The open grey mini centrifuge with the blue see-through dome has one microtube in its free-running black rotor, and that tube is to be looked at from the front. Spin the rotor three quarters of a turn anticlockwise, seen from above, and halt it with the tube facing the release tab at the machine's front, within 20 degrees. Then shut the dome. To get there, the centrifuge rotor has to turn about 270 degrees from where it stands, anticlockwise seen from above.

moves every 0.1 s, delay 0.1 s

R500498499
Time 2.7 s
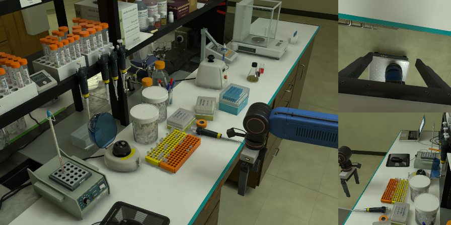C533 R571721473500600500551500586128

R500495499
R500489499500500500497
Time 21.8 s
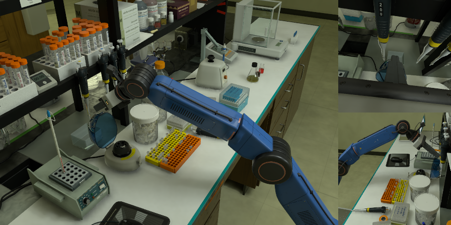C533 R431663512434562543555500584000

R510500494
R512498492
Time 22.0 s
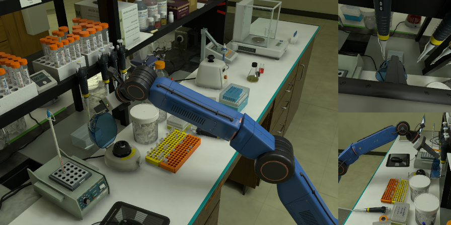C533 R432665512434562543555500584000

R516496489499500498500
R520497486498500497500
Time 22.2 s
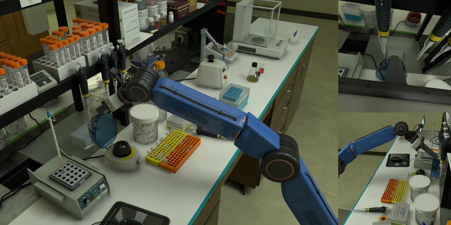C533 R434664510434561543555500584000

R525499484497500496500
R529501481497500495500
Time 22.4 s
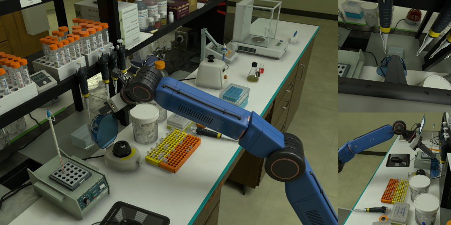C533 R437664508435563542555500584000

R529506481497500495500
R529509480497500495500
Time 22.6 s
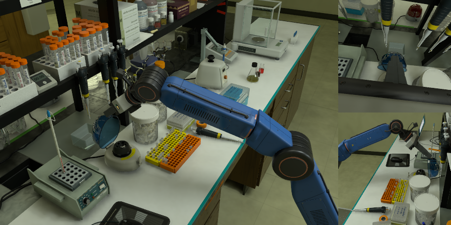C533 R443665504437566541555500584000

R527512481496500495500
R525513482496500495500
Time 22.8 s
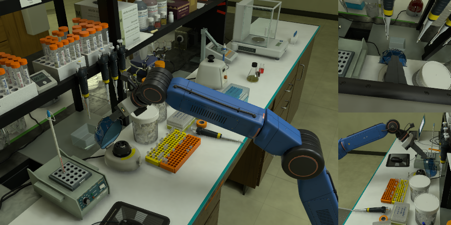C533 R449667501439568540555500584000

R521513486497500495500
R516510490498500496500
